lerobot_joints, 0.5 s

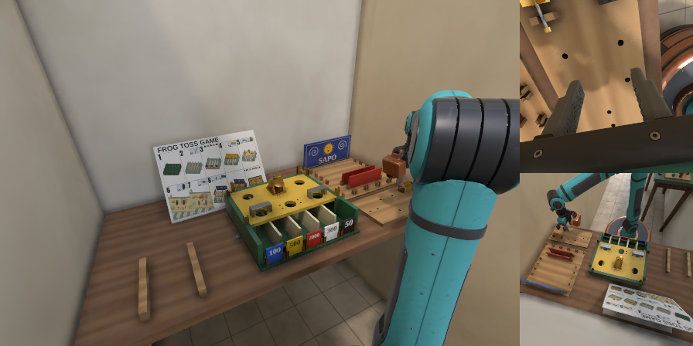R joints 53 1 105 0 74 -142, 418 -473 901, 0 1 -100, -100 3 0, 52. Base. Camera -72 333 1354, 83 -36 -43, -43 -90 -6
{"j1.pos": 53.1, "j2.pos": 0.5, "j3.pos": 105.4, "j4.pos": 0.5, "j5.pos": 74.0, "j6.pos": -141.8, "grip.pos": 47, "forward.pos": 0.0, "left.pos": 0.0, "turn_left.pos": 0.0}

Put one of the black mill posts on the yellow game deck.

{"j1.pos": 59.0, "j2.pos": 5.2, "j3.pos": 101.6, "j4.pos": 0.0, "j5.pos": 72.8, "j6.pos": -147.6, "grip.pos": 47, "forward.pos": 0.0, "left.pos": -0.1, "turn_left.pos": 0.0}
